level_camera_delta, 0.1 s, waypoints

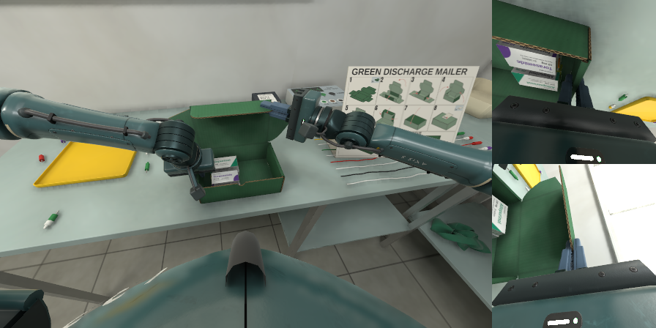R 51 213 410, -84 3 54, -1 -100 3, 2. L -139 380 330, -6 90 42, -99 1 -16, 9. Base. Head 0 46. Camera 439, 0 72 70, 100 0 0

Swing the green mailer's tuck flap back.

R500524506565500510498 L500502499499500500498 B500500500 E503499
